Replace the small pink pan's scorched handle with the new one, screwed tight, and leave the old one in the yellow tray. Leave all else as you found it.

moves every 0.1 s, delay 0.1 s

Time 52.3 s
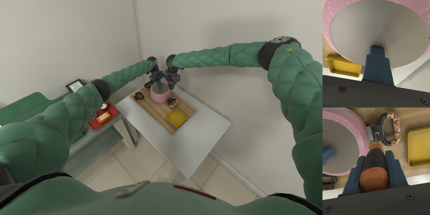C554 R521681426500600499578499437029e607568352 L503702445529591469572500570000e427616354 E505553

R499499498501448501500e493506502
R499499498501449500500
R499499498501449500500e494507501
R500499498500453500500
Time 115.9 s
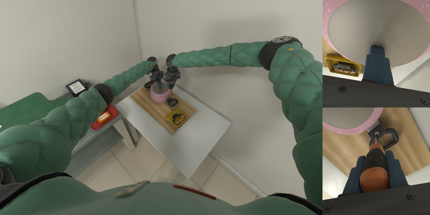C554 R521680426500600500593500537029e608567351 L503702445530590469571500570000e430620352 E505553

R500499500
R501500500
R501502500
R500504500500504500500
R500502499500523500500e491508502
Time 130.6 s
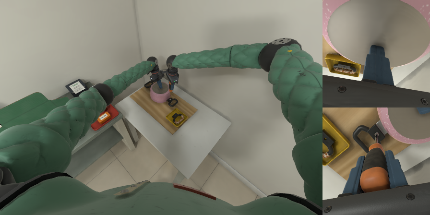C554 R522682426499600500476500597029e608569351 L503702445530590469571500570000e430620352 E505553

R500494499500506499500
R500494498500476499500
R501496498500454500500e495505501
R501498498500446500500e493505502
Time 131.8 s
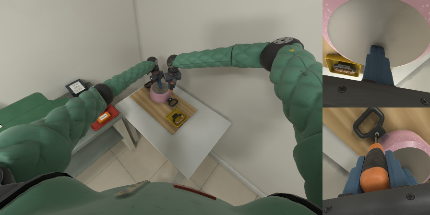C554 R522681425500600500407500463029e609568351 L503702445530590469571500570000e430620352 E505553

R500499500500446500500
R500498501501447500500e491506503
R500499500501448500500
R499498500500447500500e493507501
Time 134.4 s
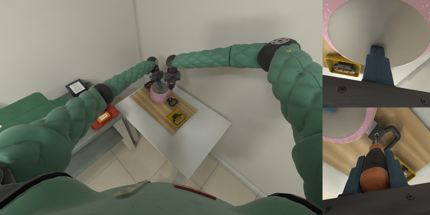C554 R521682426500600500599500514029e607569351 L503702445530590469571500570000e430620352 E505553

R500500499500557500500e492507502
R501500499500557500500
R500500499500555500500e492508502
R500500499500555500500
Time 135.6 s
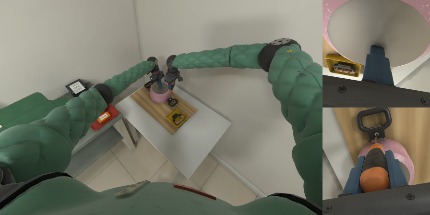C554 R522682426500600499424500435029e608569351 L503702445530590469571500570000e430620352 E505553

R500500499501552500500
R500500499501553500500e494507501
R500500499501555500500
R500500499501555500500e493506502
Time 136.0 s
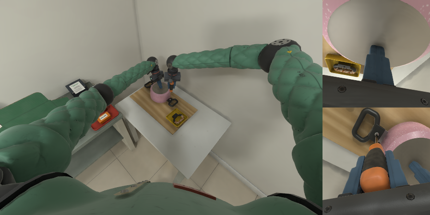C554 R522682426500600499400500499029e608569351 L503702445530590469571500570000e430620352 E505553

R500500499501556500500
R499500500501556499500e491507502
R499500500500555499500e490506502
R500500500501555500500
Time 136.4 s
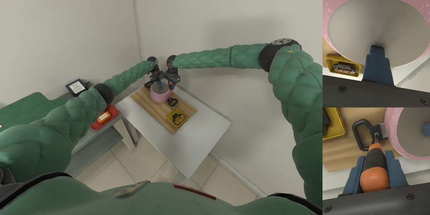C554 R522682426500600499440500580029e608569351 L503702445530590469571500570000e430620352 E505554

R500498499501541500500e493506502
R501495499501518500500
R500493499500490499500
R500494499500463499500
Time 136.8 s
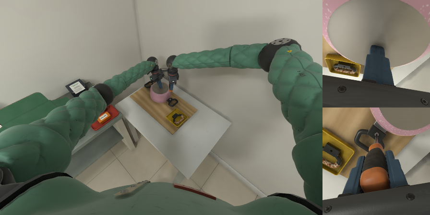C554 R521682426499600500493500600029e608569351 L503702445530590469571500570000e430620352 E505553

R500497499500448500500e494506501
R501499499500445500500
R501498499500444500500e494505501
R501498498500445500500
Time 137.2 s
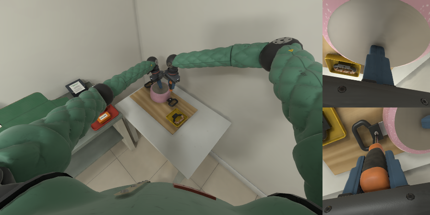C554 R522680426500600500433500574029e608568351 L503702445530590469571500570000e430620352 E505553

R501498499500445500500e494505501
R501499499500447500500
R500498500500446500500e492506502
R500499500500447500500
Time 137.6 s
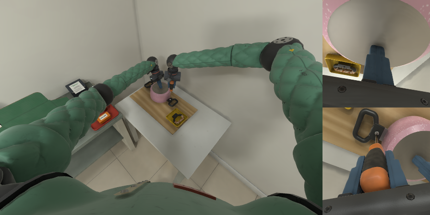C554 R522680425500600500401500512029e609568351 L503702445530590469571500570000e429620352 E505553

R500498500500446500500e492506502
R501499500500447500500
R500498500500447500500e493506501
R500499500500446500500
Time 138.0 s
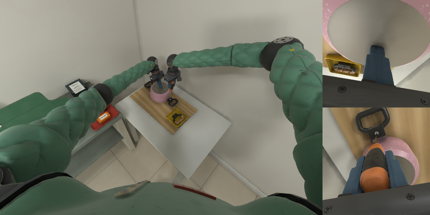C554 R522680426500600500429500430029e609568351 L503702445530590469571500570000e429620352 E505553

R499498500501446500500e492506502
R500499499501446500500
R499498500500445500500e491506502
R499499500500445500500
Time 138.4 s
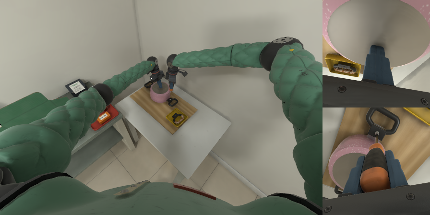C554 R522680426500600500502500400029e609568351 L503702445530590469571500570000e429620352 E505553

R499498500501445500500e492506502
R500499499500444500500
R499498499500443500500e490506503
R499499498500444500500
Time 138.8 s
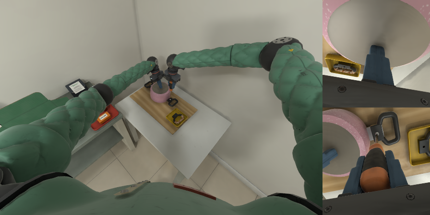C554 R522680426500600500575500434029e608568351 L503702445530590469571500570000e429620352 E505553

R499498499501444500500e492506502
R499499498501444500500
R499498499500451500500e493507501
R500499499500471500500
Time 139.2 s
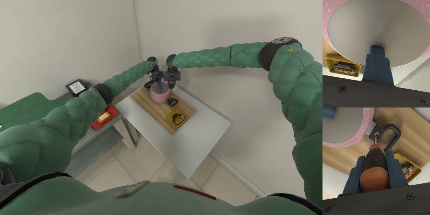C554 R522681426500600500600500501029e608568351 L503702445530590469571500570000e430620352 E505553

hold
R500498499500499500500
hold
hold
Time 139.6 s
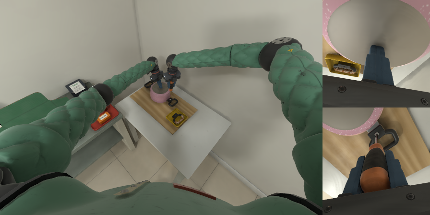C554 R521680426500600500593500536029e608568351 L503702445530590469571500570000e429620352 E505553

R500500499
R500501498
R500503498
R500504499500503500500
R501503499500523500500e491509502
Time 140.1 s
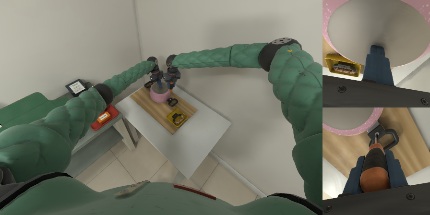C554 R521681426500600500593500536029e608569351 L503702445530590469571500570000e429620352 E505553

R501502499500544500500
R501502499500554500500e493509501
R501502499500555500500
R501502499500556500500e493508501
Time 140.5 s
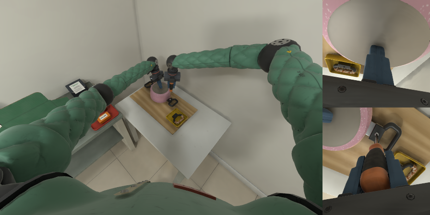C554 R522682426500600500599500484029e608569351 L503702445530591470571500570000e430620352 E505553

R501502499500556500500
R500502499500555500500e493508501
R501502498500555500500
R500502498500556500500e492507502
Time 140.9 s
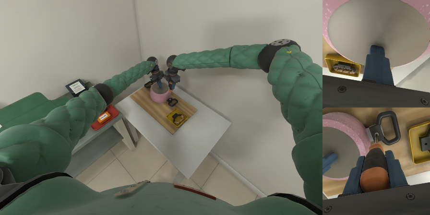C554 R522682426500600500562500422029e608569351 L503702445530591470571500570000e430620352 E505553

R501502498500557500500
R500502498500557500500e493508501
R500502498500556500500
R500502498500555500500e492508502
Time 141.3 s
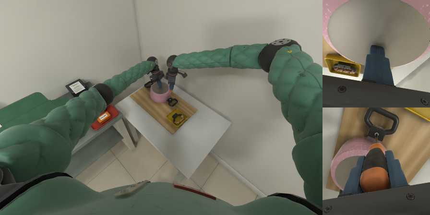C554 R522682426500600500474500404029e608569351 L503702445530590470571500570000e430620352 E505554

R500502498500556500500
R500502498500557500500e495509500
R500502498501556500500
R500502498501556500500e492508502
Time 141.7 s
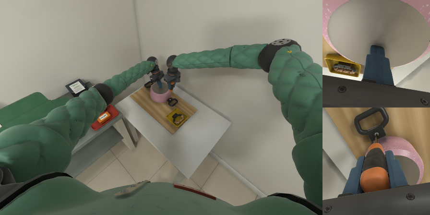C554 R522682426500600500417500445029e608569351 L503702445530591470571500570000e430620352 E505553

R500502499500557500500
R500502499500556500500e493508501
R500502499501556500500
R500502499501556500500e492508502
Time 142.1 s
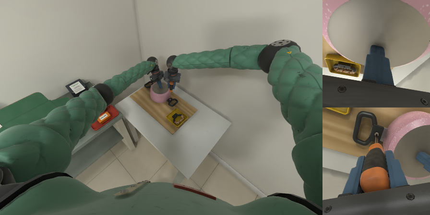C554 R522682426500600499403500525029e608570351 L503702445530591470571500570000e430620352 E505553

R500502499500556500500
R500502499500556500500e493508501
R500502499500555500500
R500502499500543499500
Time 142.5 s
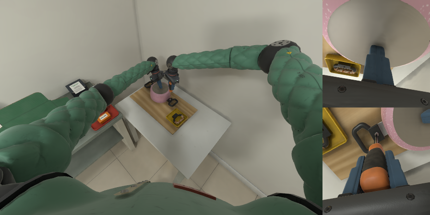C554 R522682426499600500460500592029e608570351 L503702445530591470571500570000e430620352 E505553

R500502499500529499500e492507501
R500498499500493500500 L500498498500500500500
hold
hold
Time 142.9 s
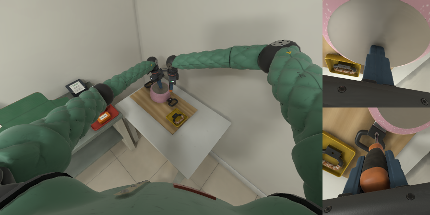C554 R521682426500600500491500600029e608570351 L503702445530590469571500570000e430620352 E505553

hold
hold
R501496498 L500494498
R501493498 L500489498
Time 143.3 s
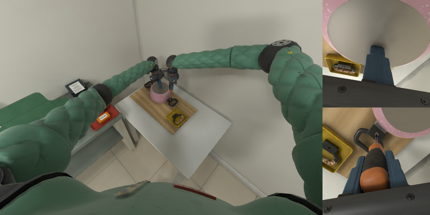C554 R521682425500600499486500599029e609570350 L503702444530590469571500570000e429620351 E505553

R500489498 L500482497500499499500
R499486498500499500500 L500477494499499498540
R500486494500495500500 L501477486497496493540
R499488487500489500500 L504480477495493488540
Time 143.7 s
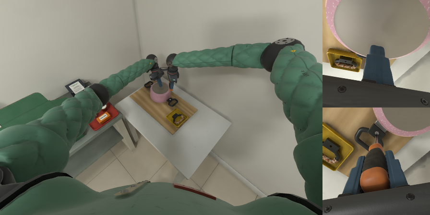C554 R521678424500600500485500599029e610568349 L503696443531590469571500571000e424620350 E505553

R498492474500477500500e505498498 L503486467493490483531
R497494463500466500500e508496497 L505487461491489479500
R497495455500458500500e510498496 L504489457489488477500
R496495452499456500500e508497497 L505488457488489477500
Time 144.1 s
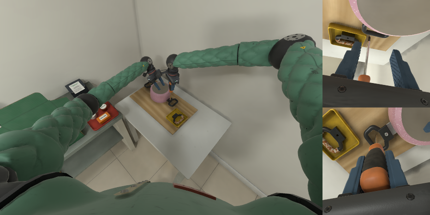C554 R521675415500600500455500589029e615564348 L505689431554577467560492580045e409630340 E505553

R498495453499456500500e508496497 L505488458488489477500
R498496457499459500500e507498497 L505488459487489477500
R498497467500469500500e502500499 L504488459487490477500
R499498478500480500500 L503488459486491477500
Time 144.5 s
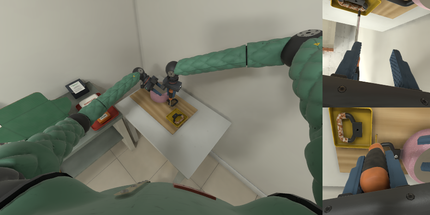C554 R519673396500600500410500544029e621560346 L507684414580549467543490590045e398645322 E505554

R500498489500491500500 L503488461487492478500
L502489466489494480500
L502492474491495485500e510523470
R501499499500500500500 L502494483494497490500
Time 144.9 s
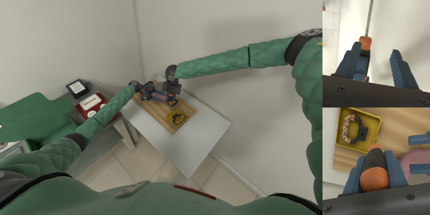C554 R519673390500600500404500527029e623559346 L507679398594517471530496595045e394659302 E505553

L505497490497499494500
L508498495
L515500495
L521500493
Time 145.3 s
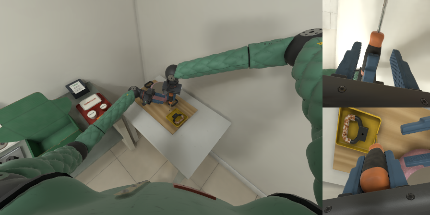C554 R519673391500600500404500527029e622559346 L509678393596506473527499596045e396663296 E505553

L524500492
L522499493
L517499494
R500498499 L511499496500500500460
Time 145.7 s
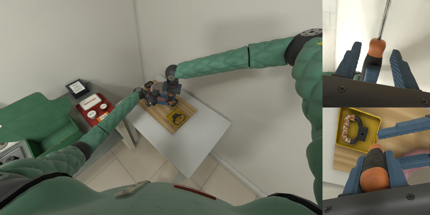C554 R519673390500600500404500527029e622559346 L518678391596506473527499596045e401665296 E505553

L505500498500500500460
L501499499500500500460
L500499499500500500467
hold
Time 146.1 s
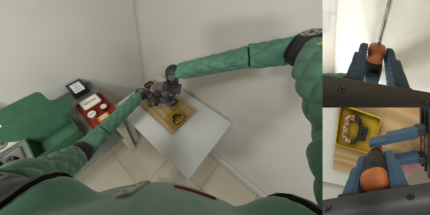C554 R519673391500600500404500527029e622559346 L520679390596505473527499596026e402665296 E505553

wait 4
R501499499500500500526
hold
hold
R500498499
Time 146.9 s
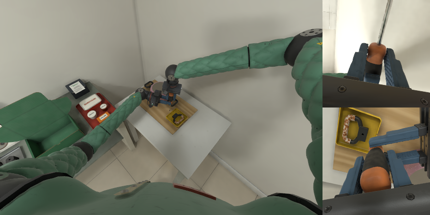C554 R519673391500600499404500527035e622559346 L521679390596505473527500596026e402665296 E505553

R500497499
R500491499
R500481499
R501467498e502484500
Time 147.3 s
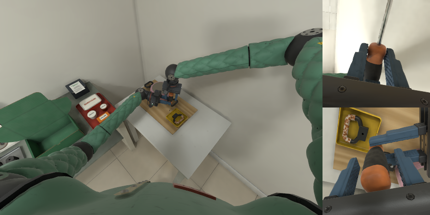C554 R519672391500600500404500527055e623559346 L520679390596505473527499596026e402665296 E505553

R503456496 L500498498500500501500
R512456494 L498500498502500504500
R524465490 L496502499506500507500e498491508
R538479486 L494507498510500513500
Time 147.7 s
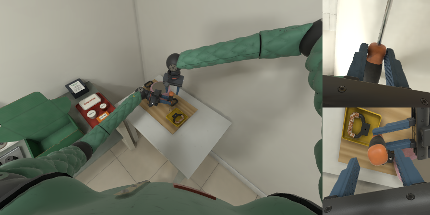C554 R521655390500600500404500527055e628548344 L520678390596508473527499596026e401664297 E505554

R550490482e539493475 L491510497513501519500
R556498479e543499470 L488512497515503523500
R556498480e542499468 L487512497515504524500
R557499479e542499465 L485512498516505525500
